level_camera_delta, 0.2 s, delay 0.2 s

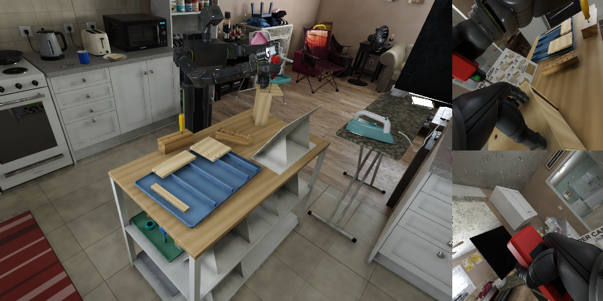R 346 439 1567, 72 2 69, 68 -21 -71, 3, tips 21 28 101, 15 49 97, 4 38 94, -11 40 97, -25 52 92. L 270 600 1640, 1 100 -1, -11 1 99, 69, tips 12 2 105, 17 -79 106, 3 -80 105, -11 -81 102, -24 -82 89. Base. Camera 1646, 4 57 82, 100 -7 0

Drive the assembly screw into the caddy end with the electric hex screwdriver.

R501509499501500498497t496526490i502485493m503492494r503492496l503496499 L501513500501500500485t501496501i500502500m500501501r500499500l500500500 B500500500
